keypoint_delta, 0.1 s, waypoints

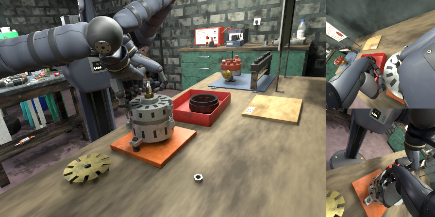R -122 201 542, 0 100 0, 11 0 99, 0, tips 18 37 107, 18 60 108, 6 43 74, -10 40 66, -21 39 59. L -52 201 647, 0 100 0, -99 0 -13, 0, tips 18 -36 107, 18 -59 108, 6 -43 74, -10 -40 66, -21 -39 60. Camera 345, -3 37 93, 100 9 0

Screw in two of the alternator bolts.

R499500498484500509513500491t501504497i502490496m500500498r500500497l501500497 L502500499501499519497500481t500495497i501508496m500500498r500500497l500500498
